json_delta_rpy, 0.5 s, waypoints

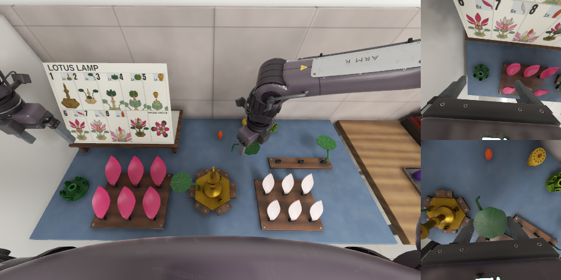R 457 -140 131, 3 -1 -100, 60 -80 3, 72. L 416 474 231, 0 0 -100, 0 -100 0, 110. Base. Head 0 54. Camera 128 2 628, 58 0 -81, 0 -100 0

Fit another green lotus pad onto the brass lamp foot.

{"right": {"position": {"x": -13.4, "y": 50.6, "z": 1.6}, "rotation": {"roll": -1.3, "pitch": 0.9, "yaw": 53.2}, "grip": 0.57}, "left": {"position": {"x": -0.2, "y": 0.0, "z": 0.2}, "rotation": {"roll": 0.1, "pitch": -0.1, "yaw": 0.0}}, "head": {"pan": 0.1, "tilt": 0.0}}
